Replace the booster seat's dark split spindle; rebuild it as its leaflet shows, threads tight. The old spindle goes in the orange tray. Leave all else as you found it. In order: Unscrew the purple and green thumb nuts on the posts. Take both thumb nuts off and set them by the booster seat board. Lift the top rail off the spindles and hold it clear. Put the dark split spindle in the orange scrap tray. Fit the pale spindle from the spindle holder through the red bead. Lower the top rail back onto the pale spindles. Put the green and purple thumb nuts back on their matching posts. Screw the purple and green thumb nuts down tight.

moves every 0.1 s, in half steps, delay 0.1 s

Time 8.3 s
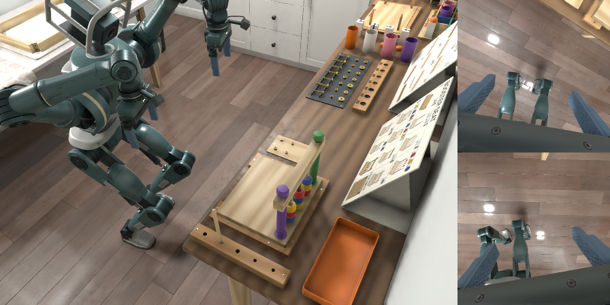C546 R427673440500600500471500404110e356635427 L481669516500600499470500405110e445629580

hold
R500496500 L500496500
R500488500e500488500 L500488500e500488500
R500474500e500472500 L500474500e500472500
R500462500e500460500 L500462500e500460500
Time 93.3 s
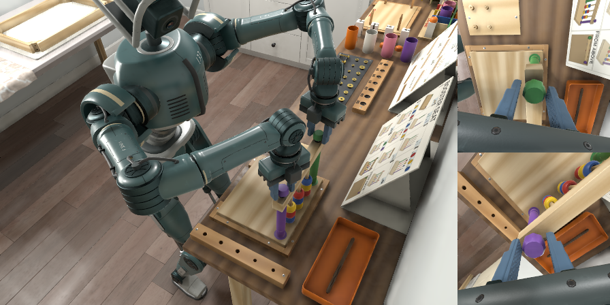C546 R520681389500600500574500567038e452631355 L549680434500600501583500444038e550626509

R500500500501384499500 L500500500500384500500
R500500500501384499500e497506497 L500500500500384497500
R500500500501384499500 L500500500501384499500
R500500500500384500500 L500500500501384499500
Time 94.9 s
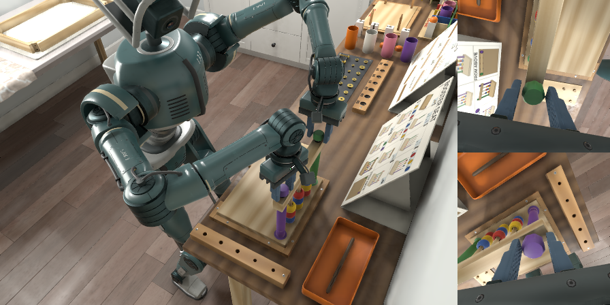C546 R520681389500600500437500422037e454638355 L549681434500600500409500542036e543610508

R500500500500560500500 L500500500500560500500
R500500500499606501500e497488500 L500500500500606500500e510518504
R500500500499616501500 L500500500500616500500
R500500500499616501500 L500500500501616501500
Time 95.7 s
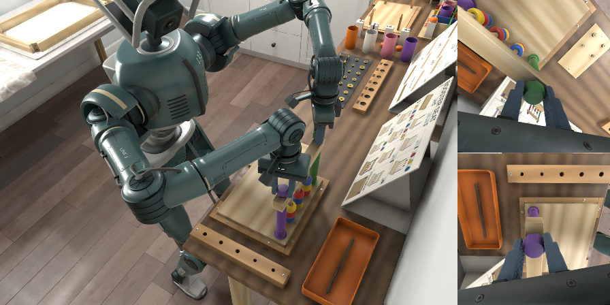C546 R520681389501600500414501551029e453636355 L549681435500600500528500596029e547618509

R500500500500616503500e499488501 L499500499499616501500
R500500500500616503500 L499500499500618503500
R500500500499616501500 L499500499500618503500
R500500500500616500500 L499500499500616503500
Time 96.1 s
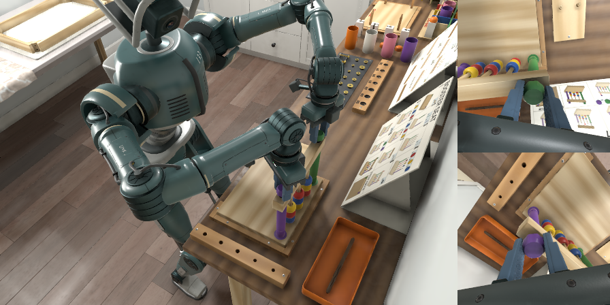C546 R520681389500600500490500599029e453634355 L549681435500600500594499534029e549622509

R500500500500616500500e496484501 L499500499499616501500
R500500500500616500500 L499500499500616503500
R500500500499616501500 L497500497500616503500
R501500499500616503500 L497500497500616503500e503512500
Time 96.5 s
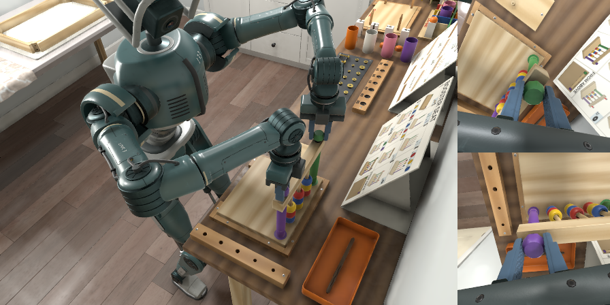C546 R520681389500600500559500581029e452631355 L549681435501600500593499463029e550626509

R501500499500616503500 L497500497500616503500
R500500500499616501500 L497500497500616503500
R499500499499616501500 L496500498501616504500
R500500497499616501500e498482504 L496500498501618504500e503510497
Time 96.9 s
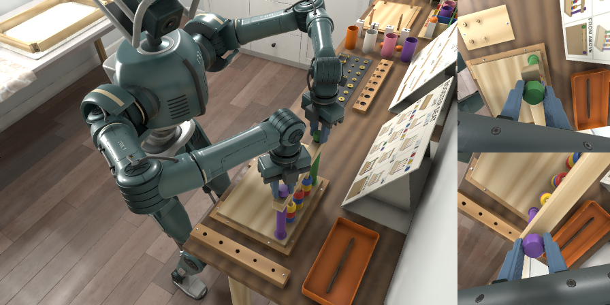C546 R520681389501600500599499511029e452629356 L550681435501600500535499406029e551628509

R499500499499616501500 L496500498501618504500
R499500499500616503500 L496500498501616501500
R500500500500608503500 L497500500501608501500
R500500500500570503500 L497500500501570501500
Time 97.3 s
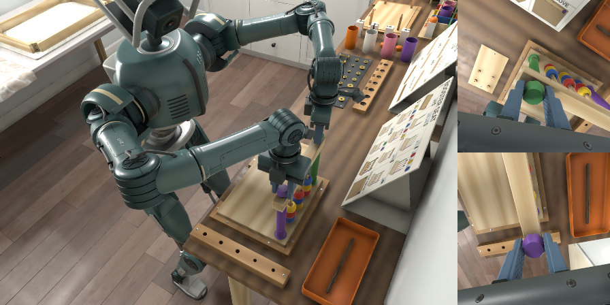C546 R520681389501600500576499435029e451626356 L549681435501600500455500411029e552631509

R499500499500528503500 L497500500501528501500
hold
hold
R500500500501454501510 L497500500501454501510
